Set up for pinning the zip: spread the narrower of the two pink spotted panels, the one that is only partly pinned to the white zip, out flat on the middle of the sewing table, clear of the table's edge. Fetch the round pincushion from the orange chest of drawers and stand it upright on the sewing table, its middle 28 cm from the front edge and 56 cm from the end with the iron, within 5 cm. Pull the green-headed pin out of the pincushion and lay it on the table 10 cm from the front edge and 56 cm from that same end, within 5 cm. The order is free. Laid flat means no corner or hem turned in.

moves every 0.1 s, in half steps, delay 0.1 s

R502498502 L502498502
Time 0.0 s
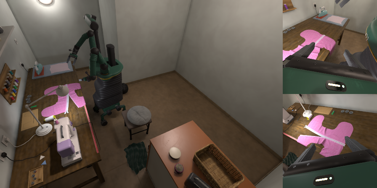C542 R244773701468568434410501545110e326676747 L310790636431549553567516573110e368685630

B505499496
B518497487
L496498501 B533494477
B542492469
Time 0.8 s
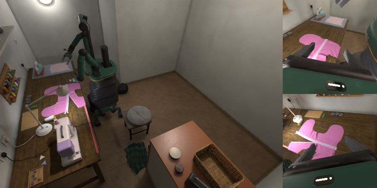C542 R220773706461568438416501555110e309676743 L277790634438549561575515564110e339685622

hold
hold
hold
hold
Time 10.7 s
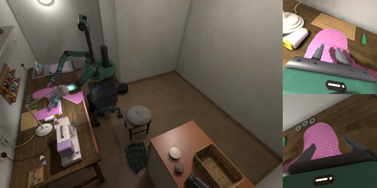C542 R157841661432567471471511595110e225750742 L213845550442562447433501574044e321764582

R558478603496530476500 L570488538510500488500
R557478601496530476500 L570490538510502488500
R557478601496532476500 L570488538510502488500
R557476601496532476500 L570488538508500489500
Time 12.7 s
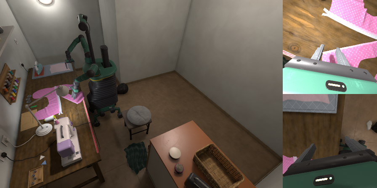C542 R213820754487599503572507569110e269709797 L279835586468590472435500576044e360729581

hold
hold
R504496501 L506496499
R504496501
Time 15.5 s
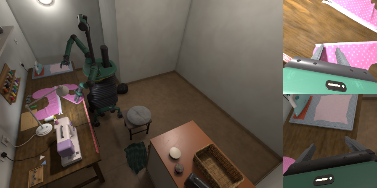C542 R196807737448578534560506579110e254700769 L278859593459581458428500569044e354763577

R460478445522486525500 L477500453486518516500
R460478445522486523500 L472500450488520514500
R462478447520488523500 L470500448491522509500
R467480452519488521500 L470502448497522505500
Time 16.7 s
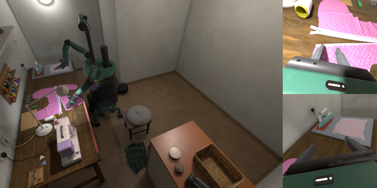C542 R183800718423550540546500589110e238710745 L257858566434570474463500593044e356753576

L468502472500514498500
L474500478500512498500
L488486488
L500468498500502500540
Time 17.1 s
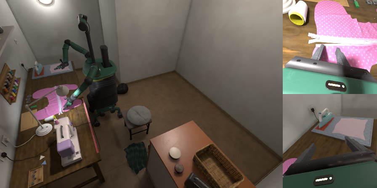C542 R182800718423550540546500589110e238710745 L251858561432571480472500596045e351753576

L508442511500500500540
L511424523500500500540
L505424546501498496540
L498432567503496493534
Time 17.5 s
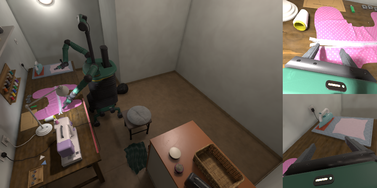C542 R182800718423550540546500589110e239710745 L253846563433571480472500596083e352743577

L492438582503496493500e453412525
L492440584503496491500e448416532
L493440586503494491500e449420538
L495442586503494491500e448422546
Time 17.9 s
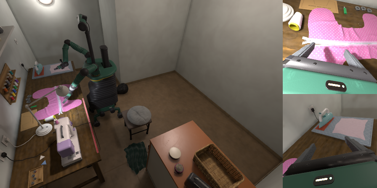C542 R182800718423550540546500589110e238710745 L251834579437575480469500595110e344724582

L495442586503496491500e447422554
L493442586503496491500e449422562
L492444582501496492500
L493450574501496494500
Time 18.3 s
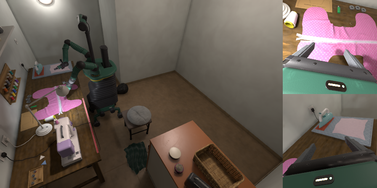C542 R182800718423550540546500589110e239710745 L249822597442579479465500594110e334708592

L496462555501496496500
L497474537501498496500
L501486520
hold
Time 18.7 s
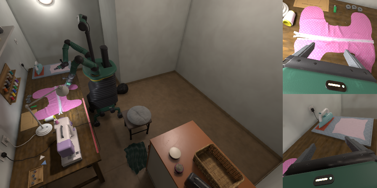C542 R182800718423550540546500589110e239710745 L248815607445581478463501593110e329698604

hold
hold
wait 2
L500496500
R500498502
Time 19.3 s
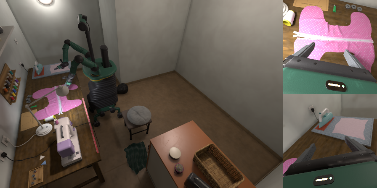C542 R182800718423550540546500589110e239710745 L248815608446581478463500593110e328697605

hold
hold
hold
B499500500
B496500500
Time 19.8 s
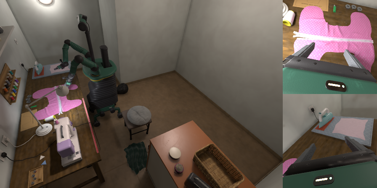C542 R182801718423550540546500589110e239710745 L248815607446581478463500593110e328697605

L502498502 B491500501
B485500501
B480499501
B475499502
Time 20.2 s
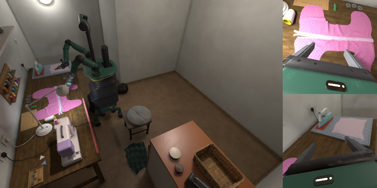C542 R185801720423550540546499589110e242710747 L251815609446581478463500593110e332697606

B470500503
B466500503
B462499502
B457499503
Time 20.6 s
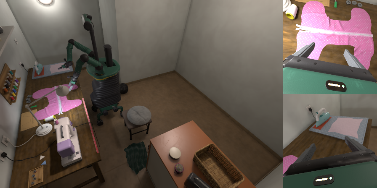C542 R196801725423550539545500589110e253710752 L263815615446581477462500593110e344697612

B453499504
B449499504
B445499504
B442499504
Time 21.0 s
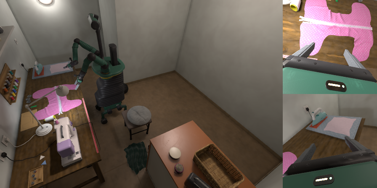C542 R214801733423550539545500590110e270710761 L282815624446581477461500592110e363697622

B440499504
B437499505
B434499505
B431499505
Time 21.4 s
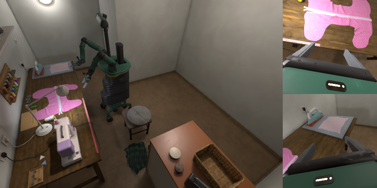C542 R237801744422550538543500590110e292710773 L306815636446581476460500592110e387697636

B430498505
B429498505
B427499505
B426499506
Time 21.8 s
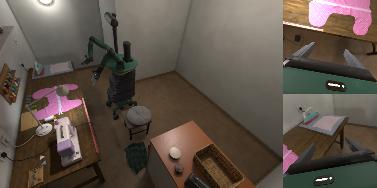C542 R263800758421550536542500591110e318710787 L335815650447581475459500591110e415697651

B426498506
B426498505
B426499505
B427499506
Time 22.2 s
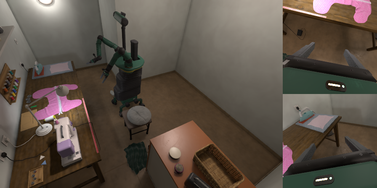C542 R291800772421550535540500592110e346710803 L364815666447581474457500590110e444697668

B428498506
B430498505
B431499505
B433499505
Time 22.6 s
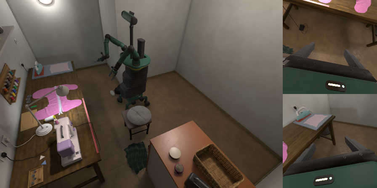C542 R318800787420550534539500592110e372710818 L393815682447581474455500590110e473697686

B435499505
B438499505
B441499504
B444499504
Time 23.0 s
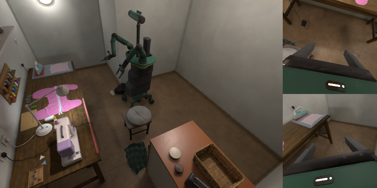C542 R342800800420550532537500593110e395710832 L418815696448581473454500589110e498697701

R500498500 B447499504
B451499503
B455499503
B460499503
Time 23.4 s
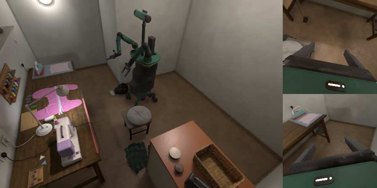C542 R361800812419550532536500593110e414710844 L439815709448581472453500588110e519697715

B464499503
B468500503
B473500502
B478499501
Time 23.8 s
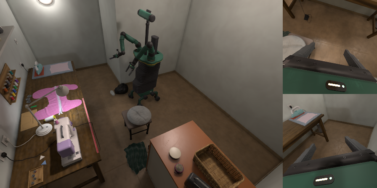C542 R375801820419550531535500594110e427710853 L453815718448581472452500588110e533697724

L500498500 B483499501
B488500501
B493500501
B497501502
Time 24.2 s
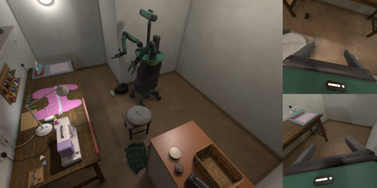C542 R381800824419550530535500594110e434710857 L460815722449581471452500588110e540697729

B500506508
B501515518
B500524529
L511500490502500502500 B499532541
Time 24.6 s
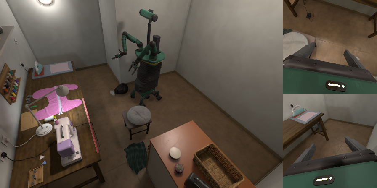C542 R382801819418551528532500595110e435710852 L464815719450581470450501586110e545697727

B498539551
B498546559
B497551566
B496555572
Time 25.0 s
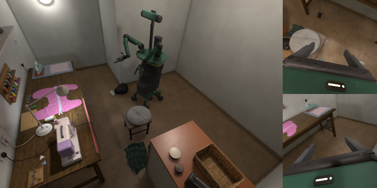C542 R397801781415550516518500598110e444710823 L493815695454581463437500578110e572697715

B496558575
B496559577
B496559577
B496558575
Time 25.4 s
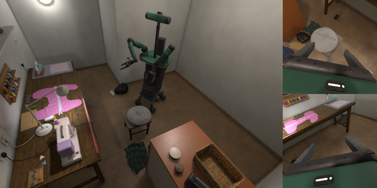C542 R429801731414550496495500600110e464710783 L541815669464581454421500562110e613697707

B496555571
B497550565
B498544558
B498538550
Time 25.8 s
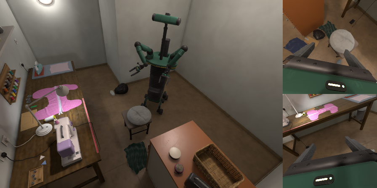C542 R469800691416550478474499597110e492710750 L593815655474581447410499543110e653697707

B498530540
B499522528
B500513517
B502505508
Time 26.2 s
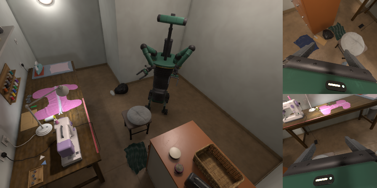C542 R496800673420550468462499593110e510710734 L623815652481581444405499532110e676697712

B509503511
B521508523
B534513537
B544518549
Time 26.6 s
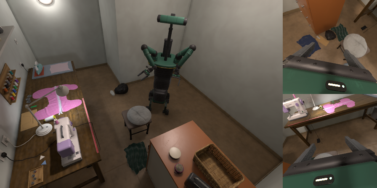C542 R500800665422550463458501591110e515710724 L629814650485581443404501527110e681697710

B551522558
B555524563
B555523564
B551521561
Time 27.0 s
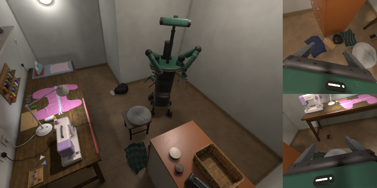C542 R529801624429550451443500582110e532710687 L658815631494581442401500510110e698697701

B545518553
B537514542
B525510529
B511505514
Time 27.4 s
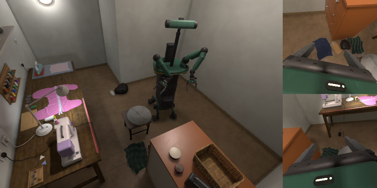C542 R561801592437550440431499572110e553710655 L687816620503581442400500494110e715697696

hold
hold
hold
hold
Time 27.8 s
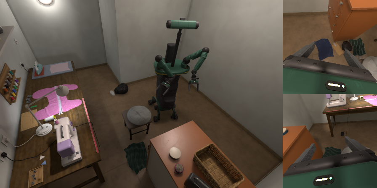C542 R566800589439550438429500570110e557710651 L691815620505581441400500492110e717697696

hold
hold
hold
hold
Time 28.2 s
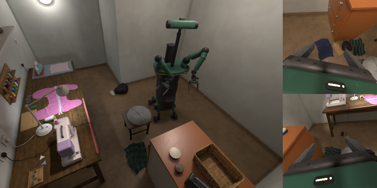C542 R566801589439550438429500570110e557710651 L691815619505581442400500492110e717697696

L498496502
hold
B501500501
L500498502 B505499503
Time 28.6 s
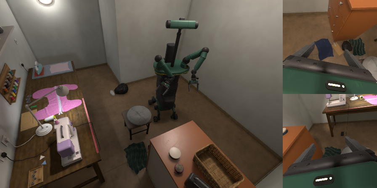C542 R566801589439550438429500570110e557710651 L691815620505581441400500492110e717697696

B512498507
B519496512
B526495517
B533494521
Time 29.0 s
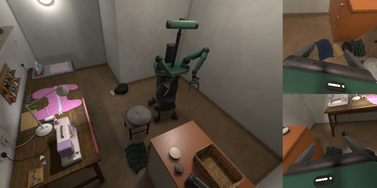C542 R569800583441550437427500569110e559710644 L694815617506581441401500490110e718697693

B539494525
B545493529
B550492532
B555491536
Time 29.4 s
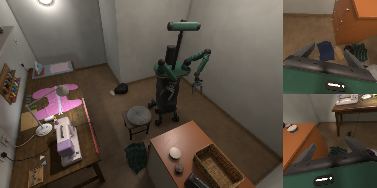C542 R579801565445550433423500564110e566710623 L701815607510581442401500483110e722697683

B559491538
B563490540
B566490542
B568490544
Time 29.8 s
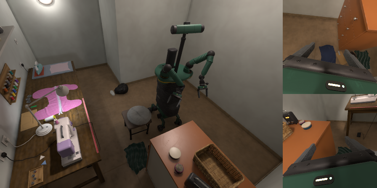C542 R602801532454550427416500554110e581710591 L719815589517581444404500471110e729697668

B569490545
B570489546
B571489546
B570490545
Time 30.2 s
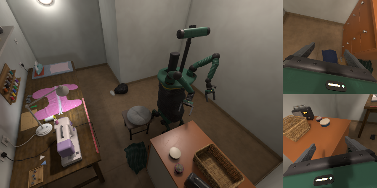C542 R633801500464550421409500541110e603710555 L740815572525581447409500458110e739697653

B569489544
B567488542
B564489541
B560491539
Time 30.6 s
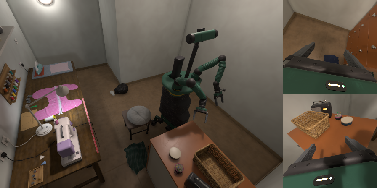C542 R667800474475550417404499529110e630710523 L764815559531581450416500446110e751697638

B556492537
B552493534
B547494530
B541494526
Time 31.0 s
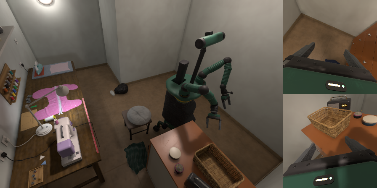C542 R697801454484550415402500518110e655710500 L783815550537581455422500437110e762697628

B534494522
B527495518
B521496513
B514497509
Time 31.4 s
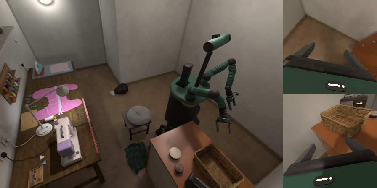C542 R718801444490550414401499511110e672710487 L797815545540581457427500432110e770697622

B507499505
hold
hold
hold
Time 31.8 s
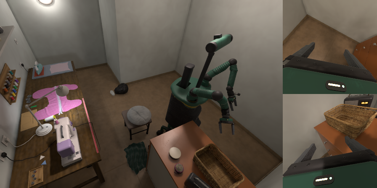C542 R723801442492550414400500509110e676710484 L800815545541581458428500430110e772697621

hold
hold
R481498495500500500490
R458494488502502500500
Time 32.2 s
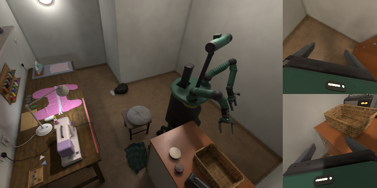C542 R722800442492550414400500509110e676710484 L800815545541581458428500430110e772697621

R430492478
R411492471504504499500
R400492464506504499500
R395492463506504497500
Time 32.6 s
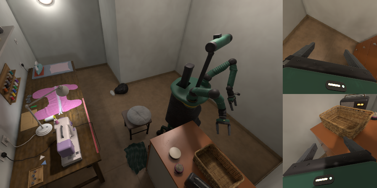C542 R710800437491551415401500511100e666705485 L800815545541581458428500430110e772697621

R391492464504504499500
R392492466504506499500
R394492465506504499500
R394492465506504499500e433478536
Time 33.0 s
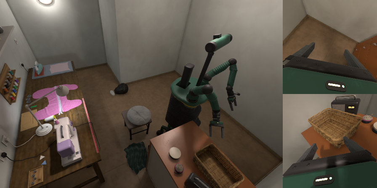C542 R687799429489555417401500514100e650697491 L800815545541581458428500430110e772697621

R394492465504504499500
R396492465504504499500
R395490463504504499500
R394490465506506497500
